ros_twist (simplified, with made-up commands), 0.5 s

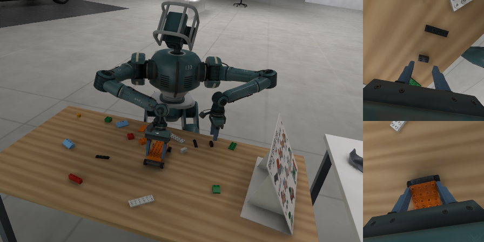R 526 -107 53, 37 -11 -92, -30 -95 0, 63. L 368 193 63, 0 0 -100, -100 -8 0, 47. Base. Camera 1531 -118 828, -86 10 -50, 7 99 7

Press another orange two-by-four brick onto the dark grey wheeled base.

right_twist: {linear: {x: -0.003, y: -0.001, z: -0.011}, angular: {x: 0.00, y: 0.02, z: -0.01}}
right_gripper: {position: 0.053}
left_twist: {linear: {x: 0.001, y: -0.001, z: -0.001}, angular: {x: 0.00, y: 0.00, z: 0.00}}
left_gripper: {position: 0.047}
cmd_vel: {linear: {x: 0.000, y: 0.000}, angular: {z: 0.000}}
